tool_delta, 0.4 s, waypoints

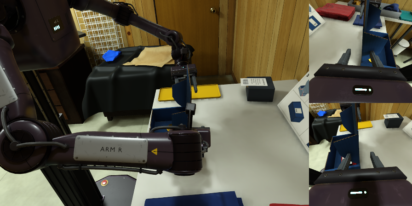R 54 456 522, 16 48 86, 98 0 -18, 60. L 73 455 771, 2 48 -88, -100 -1 -3, 60. Base. Camera 1405, -8 54 84, 99 15 0

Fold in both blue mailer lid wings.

R511495513507521497484 L511506514492521503497 B500500500
